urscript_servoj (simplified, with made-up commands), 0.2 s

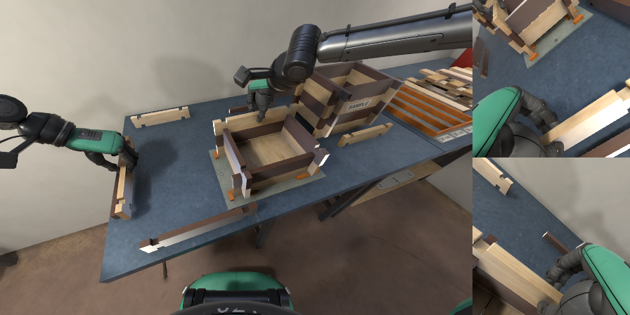R joints 130 36 -120 107 78 -48 56, 553 -61 136, 4 -3 -100, 93 37 3, 13, tips 16 32 124, 23 60 125, 7 60 126, -10 40 62, -21 38 55. L joints 99 91 -96 113 118 -61 -57, 414 316 57, 0 1 -100, -34 94 1, 9, tips 15 -36 124, 23 -59 125, 6 -59 125, -9 -40 60, -20 -38 54. Torso joints 224. Base. Head 0 41. Camera 147 1 420, 65 0 -76, 0 -100 0
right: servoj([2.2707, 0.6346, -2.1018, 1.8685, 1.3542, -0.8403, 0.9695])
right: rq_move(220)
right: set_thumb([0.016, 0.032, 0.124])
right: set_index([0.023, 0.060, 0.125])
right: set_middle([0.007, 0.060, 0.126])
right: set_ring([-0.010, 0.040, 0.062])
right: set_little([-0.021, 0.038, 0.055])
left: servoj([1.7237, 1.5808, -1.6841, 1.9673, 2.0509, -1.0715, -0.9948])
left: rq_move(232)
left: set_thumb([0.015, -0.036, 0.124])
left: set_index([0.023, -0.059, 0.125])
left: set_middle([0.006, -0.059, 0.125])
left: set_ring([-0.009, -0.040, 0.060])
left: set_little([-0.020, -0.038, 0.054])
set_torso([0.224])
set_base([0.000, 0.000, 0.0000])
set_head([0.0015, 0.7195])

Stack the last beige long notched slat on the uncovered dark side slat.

right: servoj([2.2773, 0.6407, -2.0968, 1.8708, 1.3641, -0.8461, 0.9606])
right: rq_move(203)
right: set_thumb([0.016, 0.027, 0.124])
right: set_index([0.023, 0.065, 0.125])
right: set_middle([0.007, 0.066, 0.126])
right: set_ring([-0.010, 0.040, 0.063])
right: set_little([-0.020, 0.038, 0.054])
left: servoj([1.7568, 1.5711, -1.6240, 2.0368, 2.0259, -1.0939, -0.8426])
left: rq_move(255)
left: set_thumb([0.017, -0.056, 0.116])
left: set_index([0.022, -0.049, 0.121])
left: set_middle([0.006, -0.050, 0.120])
left: set_ring([-0.010, -0.040, 0.059])
left: set_little([-0.019, -0.038, 0.055])
set_base([0.000, 0.000, 0.0001])
set_head([-0.0003, 0.7184])
